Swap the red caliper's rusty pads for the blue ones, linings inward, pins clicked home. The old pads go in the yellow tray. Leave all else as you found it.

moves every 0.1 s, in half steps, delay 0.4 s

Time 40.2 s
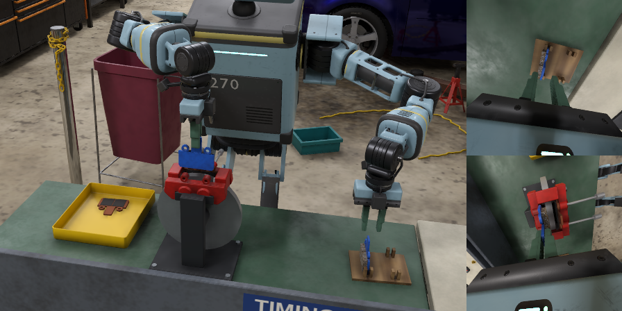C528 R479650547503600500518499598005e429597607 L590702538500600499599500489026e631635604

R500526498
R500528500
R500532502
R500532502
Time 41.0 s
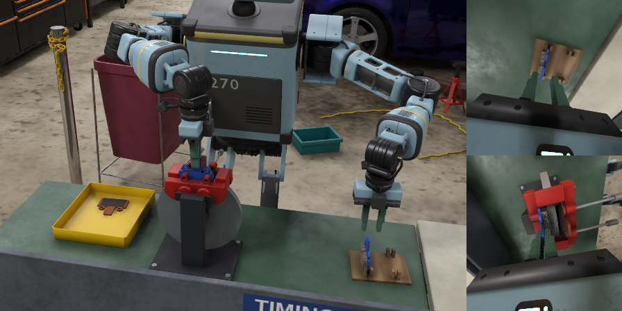C528 R479662546504600500518499598005e428602605 L590702538500600499599500489026e631635604

R500506500500500500500
hold
hold
R500500500
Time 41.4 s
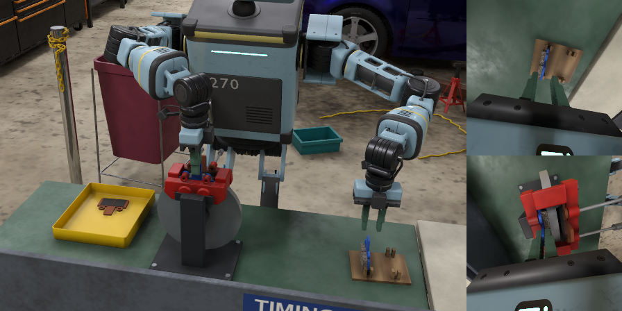C528 R479666546504600500518499598005e428604605 L590702538500600499599500489026e631635604

hold
hold
hold
R500498500
hold
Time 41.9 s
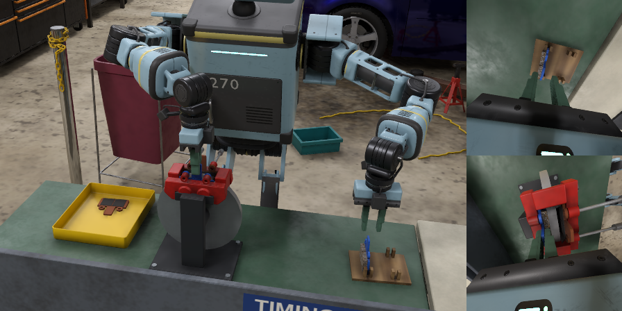C528 R479666546504600500518499598005e428604605 L590702538500600500599500489026e631635604

hold
hold
R500500500500500500515
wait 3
R500494500
R500474500
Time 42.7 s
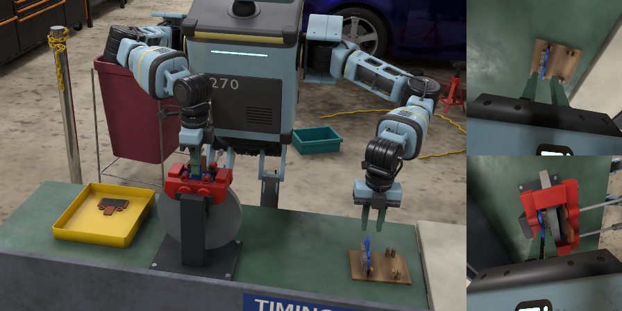C528 R479666546504600500518499598006e428604605 L590702538500600499599500489026e631635604

R503452506500500500504
R507440525
R508446543500500502500
R508478551501500504500 L500500500
